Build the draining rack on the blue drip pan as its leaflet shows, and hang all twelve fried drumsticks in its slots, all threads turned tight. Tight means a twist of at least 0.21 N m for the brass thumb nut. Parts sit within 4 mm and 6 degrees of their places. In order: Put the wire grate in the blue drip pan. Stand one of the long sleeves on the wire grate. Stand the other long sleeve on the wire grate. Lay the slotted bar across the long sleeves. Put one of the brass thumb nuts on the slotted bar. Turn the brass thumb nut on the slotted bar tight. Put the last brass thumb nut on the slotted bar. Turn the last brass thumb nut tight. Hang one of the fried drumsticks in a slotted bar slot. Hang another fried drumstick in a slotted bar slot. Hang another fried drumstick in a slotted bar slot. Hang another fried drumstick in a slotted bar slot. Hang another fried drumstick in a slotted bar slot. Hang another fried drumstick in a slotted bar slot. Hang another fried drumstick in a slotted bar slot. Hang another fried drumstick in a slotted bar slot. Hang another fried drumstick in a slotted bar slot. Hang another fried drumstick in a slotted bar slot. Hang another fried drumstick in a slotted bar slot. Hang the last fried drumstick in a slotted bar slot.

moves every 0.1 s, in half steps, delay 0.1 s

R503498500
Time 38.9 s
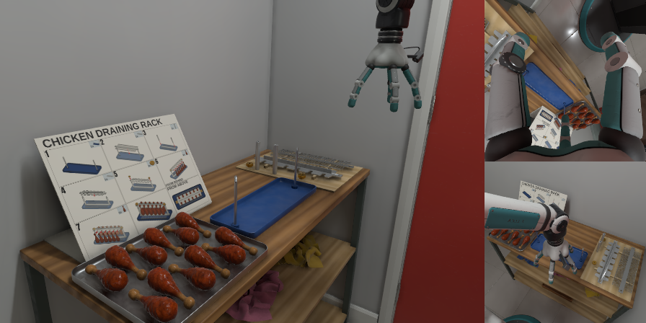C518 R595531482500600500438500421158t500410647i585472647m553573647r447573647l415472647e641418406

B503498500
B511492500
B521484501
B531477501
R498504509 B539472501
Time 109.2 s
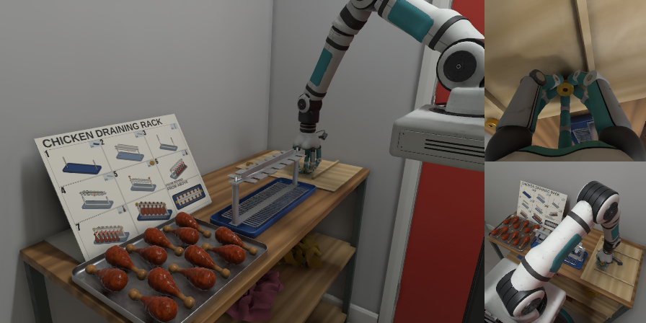C518 R563604560500600500470500405023t500481646i519495646m512516646r488516646l481494646e593456513

R476422455499484502500
R466410439500464500500
R461402438500442500500
R458402436500430500500
R456408429500428500500
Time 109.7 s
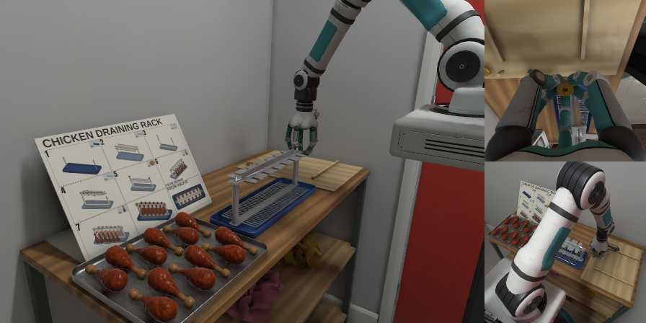C518 R553580545500600501510501401023t500481646i519495646m512516646r488516646l481494646e595439495

R450424420498436499500i482504490m488487490
R443444410498448499500
R438468403499462502500
R436486399499474502500
R435498396497482500500
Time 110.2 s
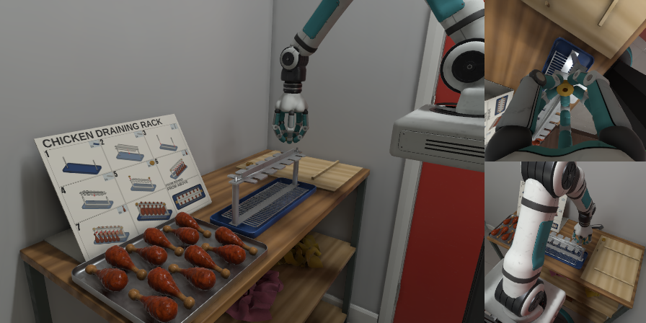C518 R537567520500600501553501415023t500481646i518494646m512516646r488516646l481494646e594430478

R436502395497484500500
R436504395499482502500
R435502396499478502500
R435500396499472502500
R435496396499466502500
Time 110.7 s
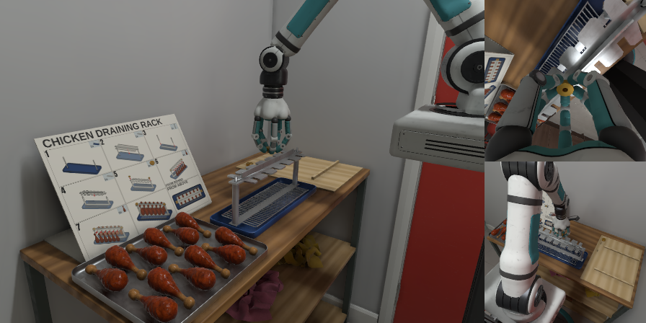C518 R517568488500600501571500430023t500481646i518494646m512516646r488516646l481494646e586432467

R435494396499462502500
R435492396500460500500
R437492400498460499500i482503490m488487491r512485489l517507490
R442492407497462500500
R455500426499468502500
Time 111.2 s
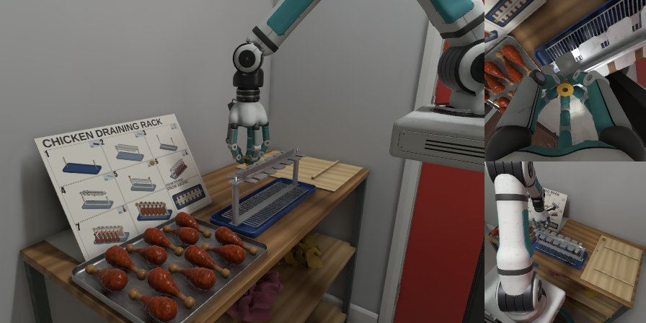C518 R501567462501600501591500458023t500481646i518494646m512516646r489516646l481494646e577436455

R472516454499480502500
R487518478499490502500
R498508493
hold
R504498501
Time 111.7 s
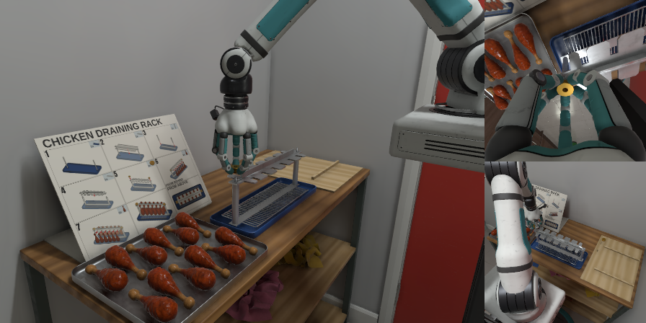C518 R497570456500600500594500467023t500481646i518494646m512516646r489516646l481494646e574439453

hold
hold
hold
R503498502
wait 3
R504504501l518505490
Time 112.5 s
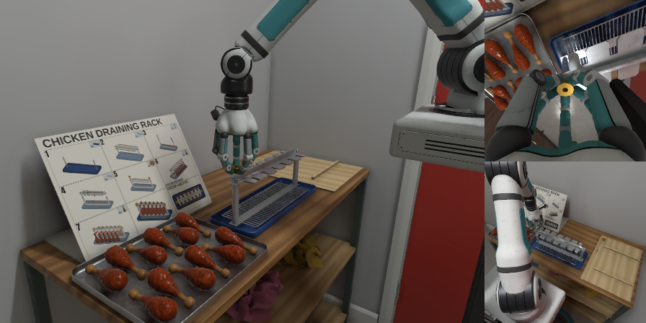C518 R497570456500600500594500467023t500481646i518494646m512516646r489516646l481494646e573439453

R506512499
R503514500
R503514500
R503512500
R503510500
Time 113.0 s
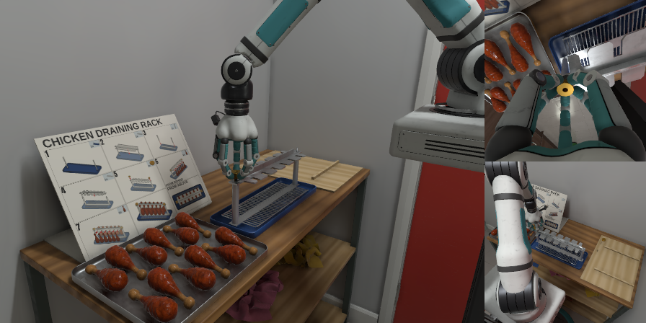C518 R497574456500600500594500467023t500481646i518494646m512516646r489516646l481494646e572441453

R503506500
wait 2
Rt500507497i491501496m494494496r506492495l509503496
R504500501t500499500i499500500m500499500r500499500l501500500
Ri501500500m500501500r500501500l499500500
Rm500501500r500501500
Rt500500499i501500499r500501499l499500499
Rt500499500m500501500r499501500
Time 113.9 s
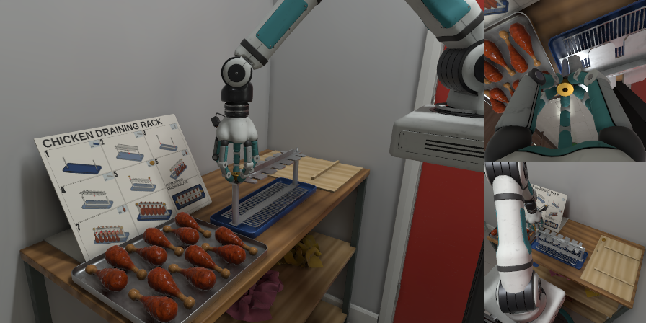C518 R497575456500600500594500467026t500479647i520494647m513517646r488517647l479493646e571441453

Rt500496500i503499500m502503500r498503500l497499500
Rt500496500m502503499r498503500l497499500
Rr499502500
Rm501501500l499500500
R503494500
